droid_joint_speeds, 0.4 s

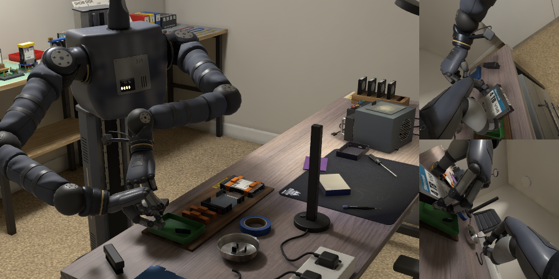R joints 46 50 -50 70 -37 51 67, 640 -245 106, 54 48 -70, 3 81 58, 0, tips 14 37 123, 18 48 125, 6 44 68, -10 41 61, -21 40 55. L joints 72 -6 -89 85 37 -74 43, 487 -196 80, 17 18 -97, -67 74 1, 63, tips 15 -9 125, 23 -86 125, 7 -86 125, -10 -43 56, -22 -42 51. Torso joints 623. Base. Camera 1705 -902 798, -74 56 -36, 61 79 -1

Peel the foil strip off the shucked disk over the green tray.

[-0.01, 0.00, 0.00, 0.00, 0.00, 0.00, -0.01, 1.00, 0.000, 0.000, 0.000, 0.000, 0.000, 0.000, 0.000, 0.000, 0.000, 0.000, 0.000, 0.000, 0.000, 0.000, 0.000, 0.00, 0.00, 0.00, -0.01, 0.00, 0.00, -0.01, 0.50, 0.000, 0.000, 0.000, 0.000, 0.000, 0.000, 0.000, 0.000, 0.000, 0.000, 0.000, 0.000, 0.000, 0.000, 0.000, 0.000, 0.000, 0.000, 0.003]
